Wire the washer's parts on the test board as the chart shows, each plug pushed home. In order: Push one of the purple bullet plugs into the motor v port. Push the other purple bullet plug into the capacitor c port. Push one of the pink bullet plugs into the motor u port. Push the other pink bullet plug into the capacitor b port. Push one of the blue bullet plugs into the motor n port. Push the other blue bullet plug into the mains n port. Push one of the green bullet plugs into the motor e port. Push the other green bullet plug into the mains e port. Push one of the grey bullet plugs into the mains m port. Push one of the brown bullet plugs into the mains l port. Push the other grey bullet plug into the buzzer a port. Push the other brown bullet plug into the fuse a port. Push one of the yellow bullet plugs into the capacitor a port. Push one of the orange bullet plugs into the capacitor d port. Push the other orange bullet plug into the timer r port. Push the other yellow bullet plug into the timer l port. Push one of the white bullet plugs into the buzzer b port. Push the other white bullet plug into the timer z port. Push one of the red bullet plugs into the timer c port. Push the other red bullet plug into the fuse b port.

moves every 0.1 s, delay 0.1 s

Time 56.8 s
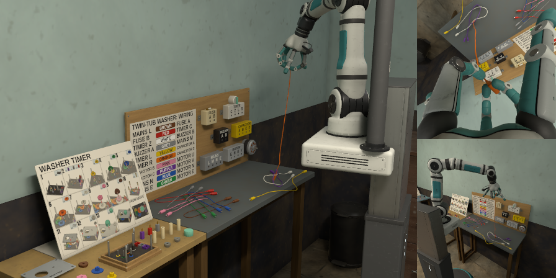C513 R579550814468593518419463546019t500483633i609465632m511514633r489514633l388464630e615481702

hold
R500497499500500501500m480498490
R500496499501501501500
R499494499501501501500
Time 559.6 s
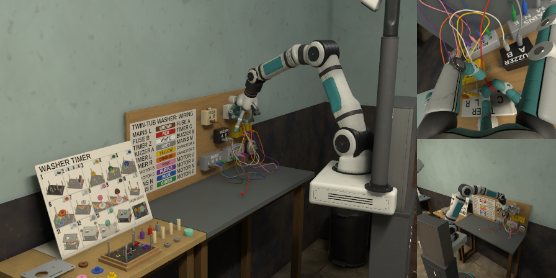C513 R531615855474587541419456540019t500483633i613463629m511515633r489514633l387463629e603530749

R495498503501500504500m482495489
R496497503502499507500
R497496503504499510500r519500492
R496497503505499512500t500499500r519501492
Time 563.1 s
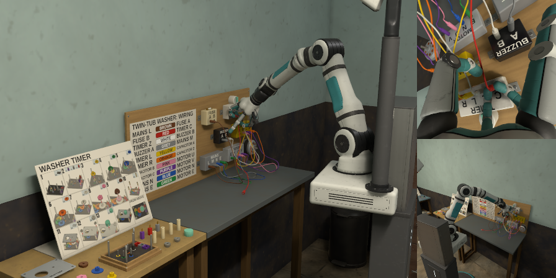C513 R527616858447569549437429531036t500472632i613463629m511522631r488523632l387463629e607529748

R499496501t500501500m489516499r512516498
R499495501m490513499r511513498
R499495500m491511500r511510499
R499494500m491510500r510509499
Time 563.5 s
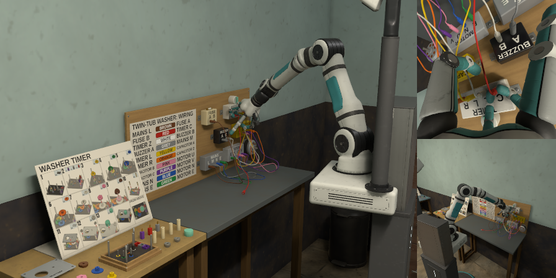C513 R528617858447569549437429531048t500471633i613463629m511530631r488532632l387463629e607529748

R500494499m492508501r510507500
R502493498m492507501r509505500
R505492496500500501500m493505501r509503499
R509491492497500503500m493503500r509501498
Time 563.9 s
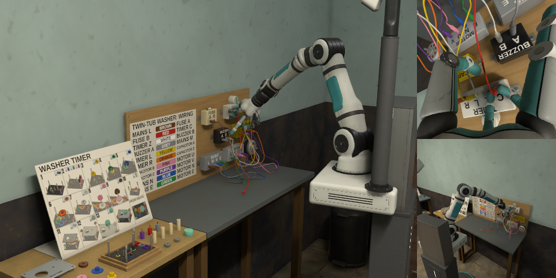C513 R529617857447569549437429531050t500471633i613463629m512532634r487533634l387463629e608528747

R515489488495500504500m494501499r508499497
R520489485493500506500m494497497r508496496
R523492482492500505500i499501501m507498504r493498504
R526494481492500500500t500501500m512496504r487496505l502501501
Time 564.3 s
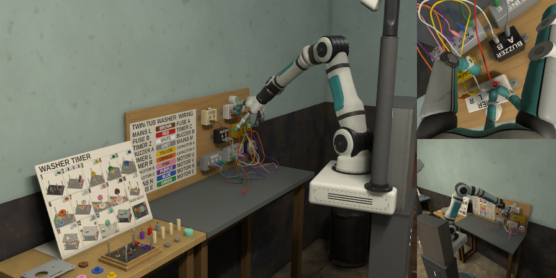C513 R534614853443569544441428537049t500471633i613463629m507534634r494533633l387463629e612526743

R528494478494498494500t500498500m509493498r491492499l499500500
R529498474494492491500t500501500i501500499r496494496
R528505470494487490500m500495496
R525512467494482489500m499496499r501497499
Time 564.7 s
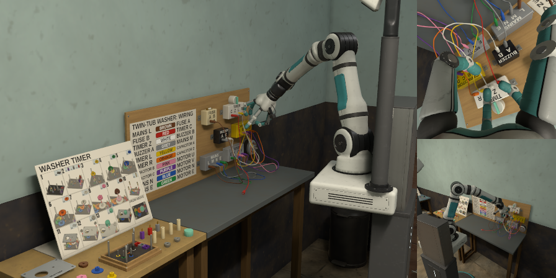C513 R545612843445576534435435540046t500471633i612464630m518527634r482526634l388464629e617523736

R520517465494478488500m498496499
R515521465495476487500
R509523465497475486500
R505525466498474487500
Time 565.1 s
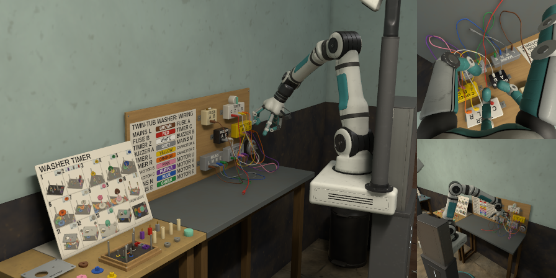C513 R555619828452587513416451522040t500472633i613464629m517523633r483523633l387463629e619522734

R502526467499474487500
R498527467500474487500
R495528468501475488500
R493530469502475489500
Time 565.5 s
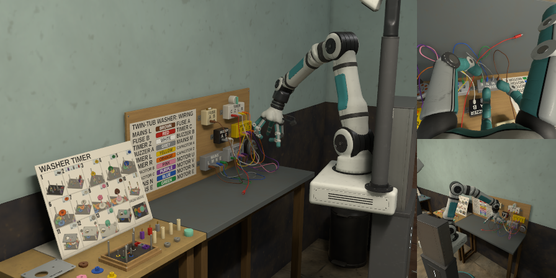C513 R556633811471596495406471482040t500472633i613464629m516522632r483523633l387463629e615523736

R491531470503475489500
R488532470505475489500
R484532471506476490500
R481533472506477492500
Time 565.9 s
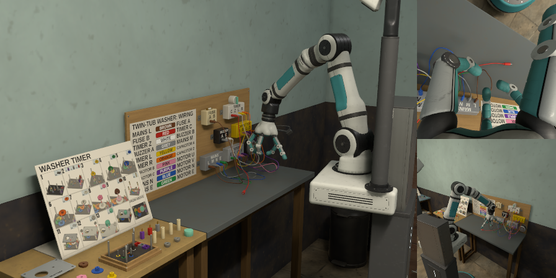C513 R552645799488599493414486450040t500472633i613464629m516522632r483523633l387463629e610524737

R479534474506478493500
R476533478506480494500
R475530482506483495500
R477525487505488497500
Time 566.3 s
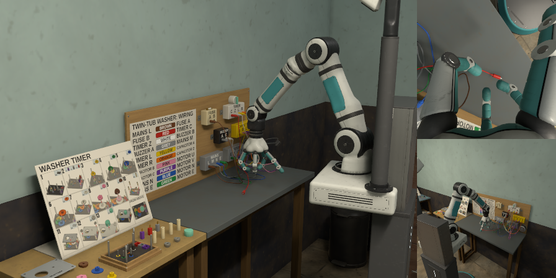C513 R543660788501600500435501424040t500472633i613464629m516522632r483523633l387463629e599528739

R482518492503492498500
R491508497501496500500
R498502499
hold
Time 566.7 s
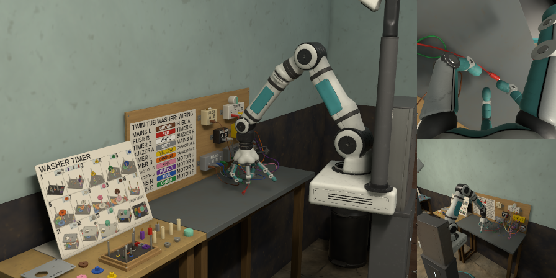C513 R535668785504600506446507416040t500472633i613464629m516522632r483523633l387463629e590532740

R501499500500500500500
hold
hold
hold
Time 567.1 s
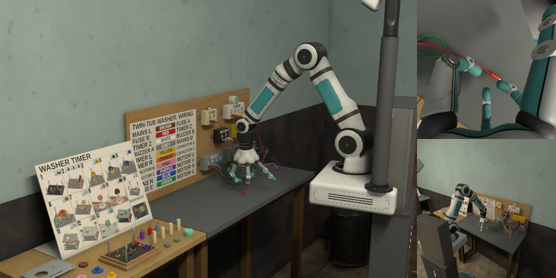C513 R535668785504600506446507416040t500472633i613464629m516522632r483523633l387463629e590532740

hold
R501499501
hold
R502499501
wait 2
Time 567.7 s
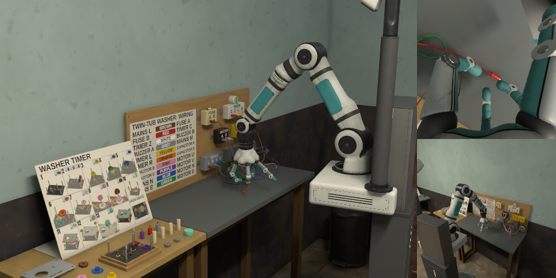C513 R535668785504600506446507416040t500472633i613464629m516522632r483523633l387463629e590532740

R500507499
R499516499
R499521499
R500521499501500501500
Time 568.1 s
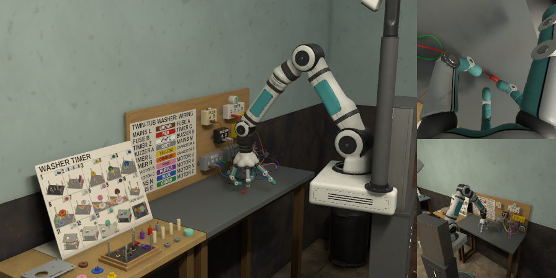C513 R535673785504600505446507416040t500472633i613464629m516522632r483523633l387463629e588534741

R501517499
R501511499
R501506500
R501503500
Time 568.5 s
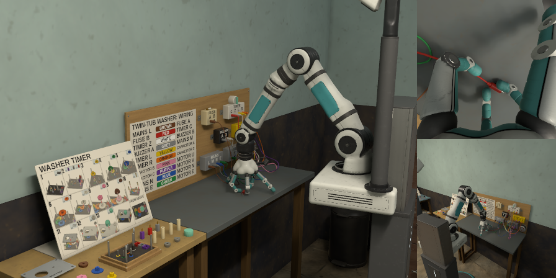C513 R535680784504600506446507416040t500472633i613464629m516522632r483523633l387463629e584537744

hold
R502501500
Rt500502500m499499500r501499500
Rt500506500m497496500r503496500
Rm495494501r505493500
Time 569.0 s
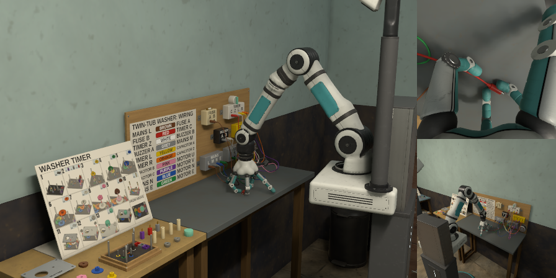C513 R535680784503600506446507416037t500474633i613464629m516521632r484522632l387463629e584537744

Rt500505500m497497501
Rt500504500m497497501r501499501
Rt500504500m497496500r499502500
Rt500500499m499499499r502499499
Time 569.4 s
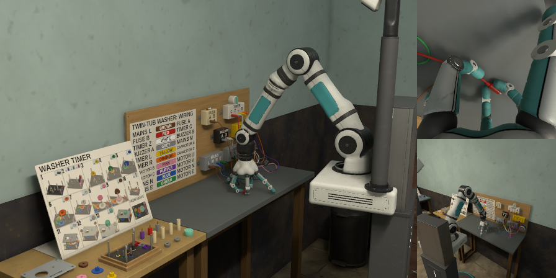C513 R535680784503600506446507416025t500480633i613464629m513517633r487517633l387463629e584537744

Rt500502498i497501503m498498498r504497498l503501503
Rt500504497i494502505m497497497r505495497l506502505
R501500500r505495498l506502505
Ri494502505l506502505
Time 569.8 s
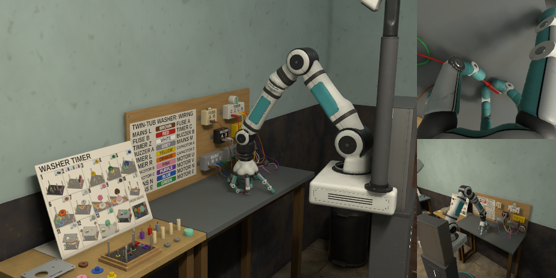C513 R535681784503600506446507416020t500483630i609465632m512514631r487514631l391465632e584537744

Ri494502505l506502505
Rt500502499i494502505m496498498l506502505
Ri494502504m496498499r504498498l506502504
Ri494502504l506502504
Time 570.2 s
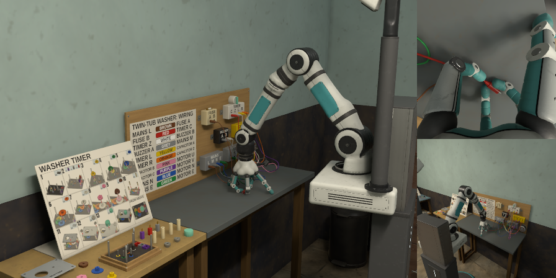C513 R535680784504600506446507416018t500485630i605466636m512513631r488513632l396466637e584537744

Ri494502504r505497498l506502504
R501500500i493502504m496498498l507502504
R501499500t500502500m495498498
R501496500i493502504l507502504
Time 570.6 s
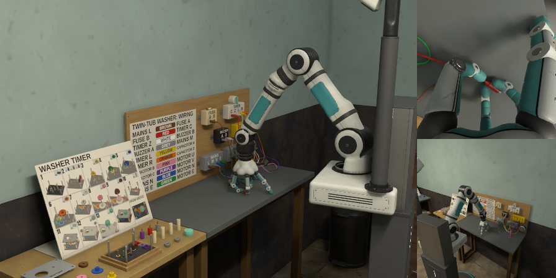C513 R535680784504600507446508416017t500485630i602467638m512512631r488512632l400467639e584537744

R501491500t500498502i508497494m498502501r502502500l491497494
R501486500t500497503i512496491m497502502l487496491
R501480500t500496503m497503501r503502500l487496490
R501478500i507498494m496502500r504501500l493498494
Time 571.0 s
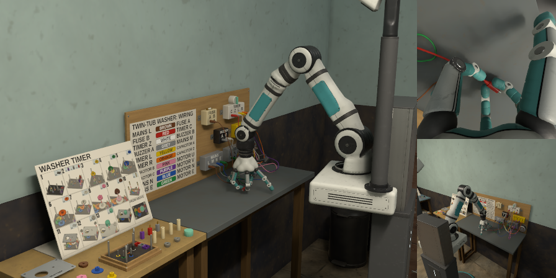C513 R535674784503600507446507416020t500483633i609465632m512514634r487514633l391464633e587534742

R501480500m496501499r505501500
R501485500
R501492500m495500498r506500498
hold
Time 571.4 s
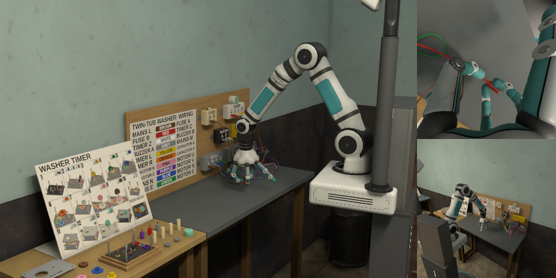C513 R535668784503600506446507416022t500482634i613464629m512515634r488515634l387463629e590532740

R501499500
Rm494499497r506499497
R503497501t500501500
R510488504499504500500t500501499m493499496r507499497
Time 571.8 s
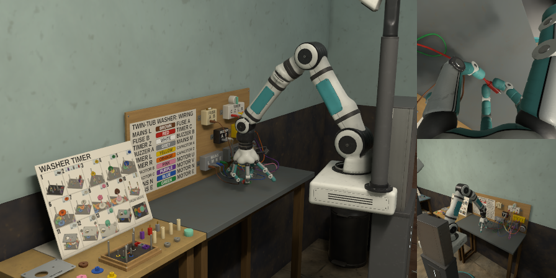C513 R535668784503600506446507416021t500482634i613464629m512515634r488515633l387463629e590532740

R518476507497509501500r507499497
R524466510496514503500m493498496
R525461512495518504500r508498497
R521460514494521506500m492498496
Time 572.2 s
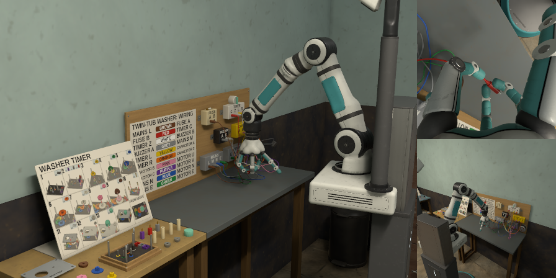C513 R544655788500600500430501428020t500482633i613464629m512515633r488514633l387463629e602526736

R516461515494524507500t500501499
R511463516494525508500m491498496
R506465517495525509500r508499496
R500467519496526510500r509499496
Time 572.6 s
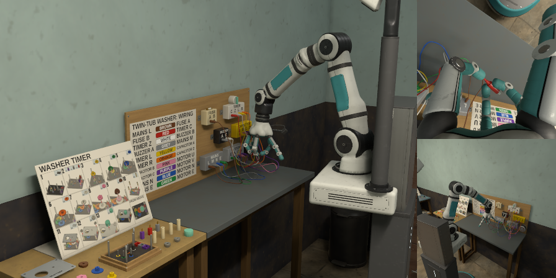C513 R548640794489599494412487455020t500483633i613464629m512515633r489514633l387463629e610523733

R496468520496526511500
R490471522497525513500m490497496
R485474524499524513500
R479478526500523513500t500501500m490497495
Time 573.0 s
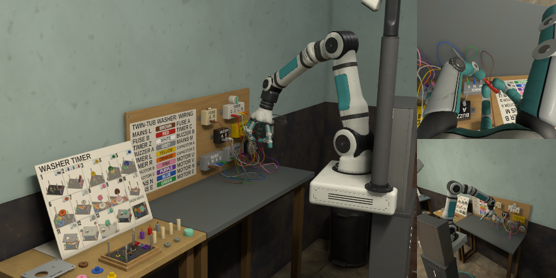C513 R543626805467595499406467496020t500483632i613464629m512514633r489514633l387463629e615522730

R475481527501522513500r510499496
R469486529502521513500m489498495
R464491531503519512500
R462498531503515509500m489497494
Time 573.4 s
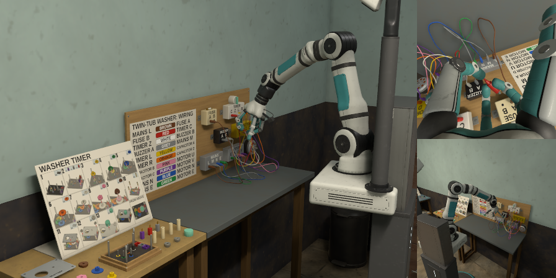C513 R531620816454588512415452522019t500483633i613464629m511514633r489514633l387463629e614522732

R463505529503510507500r511499495
R467509524502506505500
R474510519m488497494
R482507513501501501500t500501499
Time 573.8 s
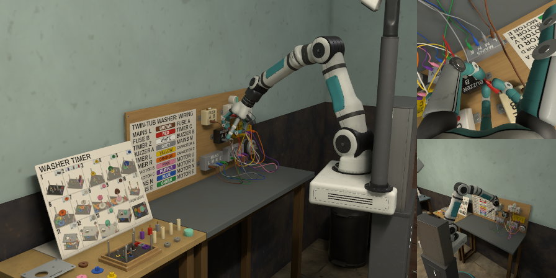C513 R516622828449583520423445532019t500483633i613464629m511514633r489514633l387463629e606526741

R488502508
R492499505m488498493r512499495
R494498504
R497498503
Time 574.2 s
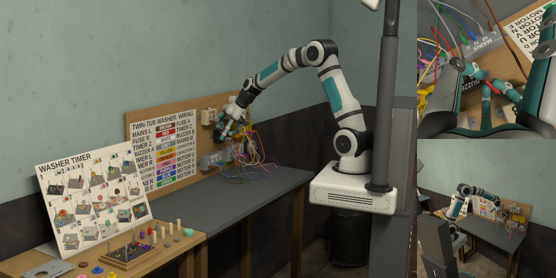C513 R510623832449583521423444532019t500483633i613464629m511514633r489514633l387463629e601530746

R499497501r512498494
R501495499501500501500m487498493
R502493497r513498494
R503491496501500502500
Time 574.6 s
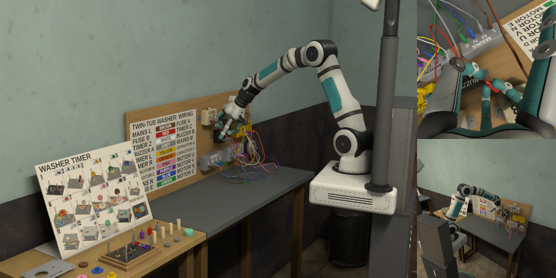C513 R509622833448583522424444532019t500483632i613464629m511514633r489514633l387463629e601530746

R502490496r513499494
R502490497501500502500
R502491497
R504493496t500499501m486499493
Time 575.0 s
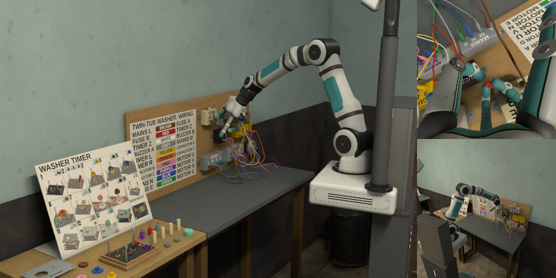C513 R510619831446581522425442531018t500485631i613464629m511513633r489514633l387463629e603528744

R506495494499501502500t500498502r514499493
R506494488492509505500
R504494483485516507500r514498493
R499493484482513500500
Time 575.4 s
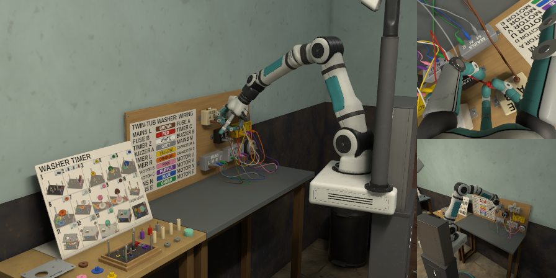C513 R512617827444580521431441543019t500483633i613464629m511513632r489515633l387463629e605527741

R496494489483506493500m486499494r515498493
R496497495489502493500
R499499498496500497500m485500494
Rm485500493r515497492
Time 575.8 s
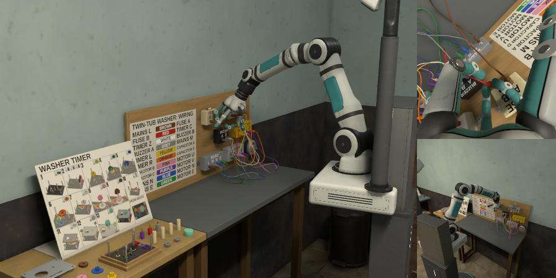C513 R510615823451587509433456559019t500483633i613464629m511513633r489515633l387463629e603528743

hold
hold
R501499500r516497492
R500497502500502500500m484500493
R498494506499505499500r516496491
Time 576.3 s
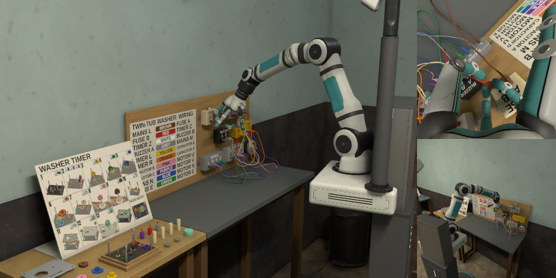C513 R510615823451587509433456559019t500483633i613464629m511513633r489515633l387463629e603528743

R496494507499505499500
R494497506
R495499504502501501500m484501493
R496498502505501504500
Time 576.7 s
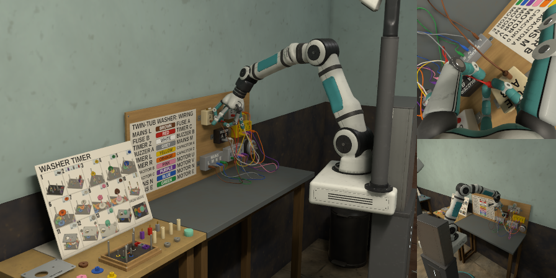C513 R508614826453587511435457563019t500483633i613464629m511513633r489515633l387463629e601529744

R496497502508500506500m484502493r517496491
R495498502510500508500
R496498502508500507500
R498497502504500504500m483505495
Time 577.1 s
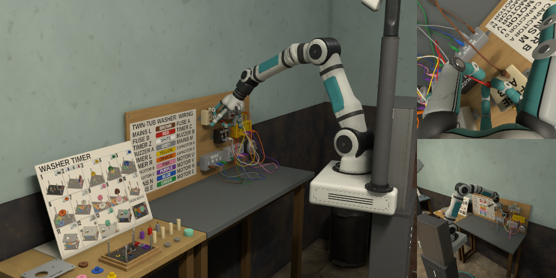C513 R506613827445581521440445558016t500483633i613464629m511511631r489512631l387463629e603527741

R499498502r517500493
Rm483506495r518501493
Rm482506496
Rm482507496r518502494
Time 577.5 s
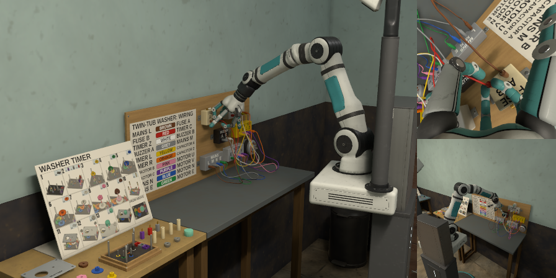C513 R506613827444580522441443557016t500483633i613464629m511511631r489511631l387463629e603527741

hold
Rm482508496r518503494
R498498503503500503500m481508496
R496498504507500506500m481509496r519503494
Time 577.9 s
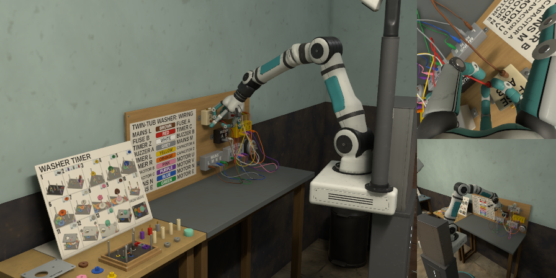C513 R506613827444580522441443557016t500483633i613464629m511511631r489511632l387463629e604527741

R495497504509500508500r519504494
R494497505509500508500m481510497r519505495
R494498506507501505500r519506495
R495498507m480511497r519507496
